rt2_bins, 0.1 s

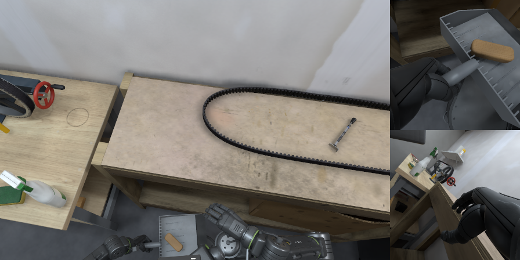R 165 -198 916, 59 17 -79, 73 30 61, 47, tips 13 9 104, 18 69 106, 4 69 105, -11 70 102, -23 71 92. L 254 63 492, -72 -12 -68, -58 63 51, 0, tips 14 -43 100, 17 -47 104, 4 -36 101, -10 -42 103, -23 -42 91. Camera 108 -89 1755, 37 -26 -89, -58 -81 0

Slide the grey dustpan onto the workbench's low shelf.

0 128 128 127 128 128 128 107 128 128 128 128 128 128 128 128 128 128 128 128 128 128 128 128 128 128 128 128 128 255 128 128 128 128 128 128 128 128 128 128 128 128 128 128 128
